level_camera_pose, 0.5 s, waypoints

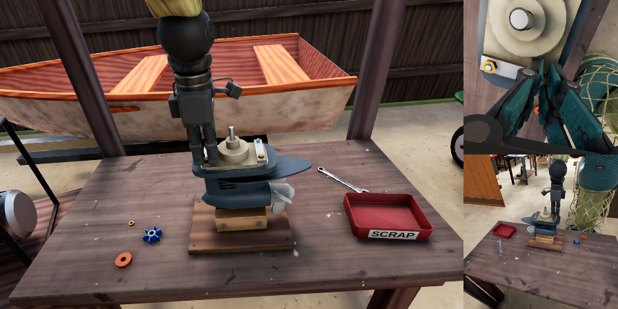R -76 298 443, 0 100 0, 3 0 -100, 8. Base. Camera 553, -4 56 83, 100 7 0
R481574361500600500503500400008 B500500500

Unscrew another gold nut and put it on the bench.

R481575361500600500572500430000
